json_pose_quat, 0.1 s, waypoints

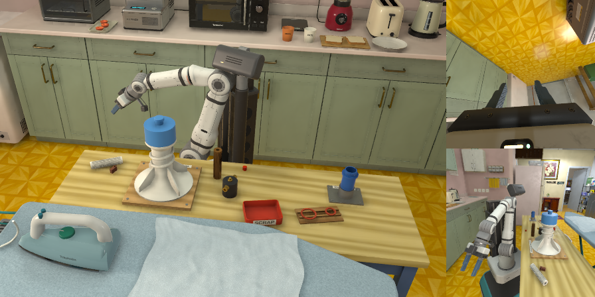R 300 -307 74, 35 -57 -74, 85 53 -1, 59. Base. Camera 712 1411 1028, -41 -72 -57, -88 48 2
{"arm": {"position": [0.300, -0.307, 0.074], "rotation": [0.313, 0.452, 0.816, -0.177], "gripper": 0.059}, "base": [0.000, 0.000, 0.000]}

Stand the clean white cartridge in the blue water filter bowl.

{"arm": {"rotation": [0.316, 0.453, 0.815, -0.174]}, "base": [0.022, 0.000, -0.015]}
